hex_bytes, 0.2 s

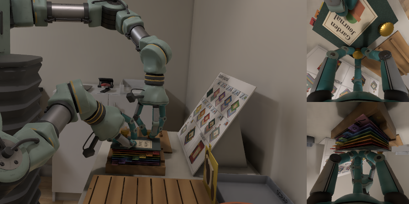R -46 278 901, 56 58 60, -44 -40 80, 6, tips 0 -11 147, 9 6 146, -10 5 146. L 10 277 988, 0 100 -2, -96 0 28, 18, tips 0 17 145, 15 -9 146, -14 -8 146. Base. Camera 1168, 1 18 98, 100 -6 0

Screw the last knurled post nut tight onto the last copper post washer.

800800800800800800EF58008008008008008008008008007F78017FB800800800F3B80091889992870E8E86BB76A8E0800800800
